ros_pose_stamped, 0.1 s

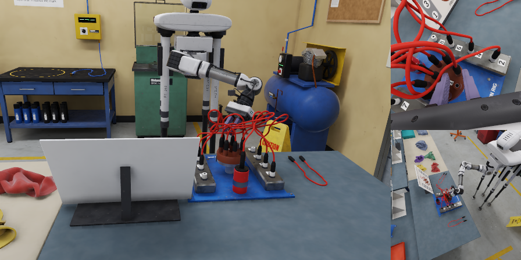R 832 67 177, 37 -54 -76, -82 -58 1, 25. Base. Camera 2011 -248 605, -93 14 -33, 14 99 4
pose: {position: {x: 0.8319, y: 0.0670, z: 0.1770}, orientation: {x: 0.833, y: -0.428, z: 0.309, w: 0.164}}
gripper: {position: 0.0254}
base: {forward: 0.0000, left: 0.0000, turn_left: 0.000}

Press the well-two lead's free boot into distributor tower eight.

pose: {position: {x: 0.8161, y: 0.0894, z: 0.2295}, orientation: {x: 0.856, y: -0.439, z: 0.241, w: 0.130}}
gripper: {position: 0.0256}
base: {forward: -0.0001, left: 0.0000, turn_left: 0.000}
